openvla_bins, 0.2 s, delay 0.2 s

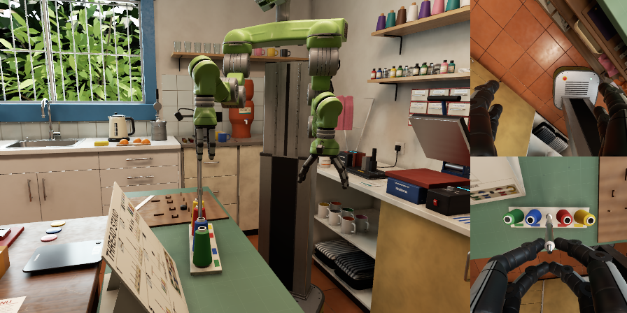R -92 -4 977, 0 98 18, -19 -18 97, 9, tips 18 -11 147, 18 14 147, -18 6 146, -18 -5 146. L 300 84 1073, -1 98 18, -88 -9 47, 126, tips 18 74 147, 18 -74 147, -18 -74 147, -18 74 147. Base. Camera 484, 1 -98 -18

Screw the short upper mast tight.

126 129 123 128 208 143 0 128 128 128 128 128 128 128 128 128 128 128 128 128 128 128 128 128 128 255 128 128 128 128 128 128 128 128 128 128 128 128 128 128 128
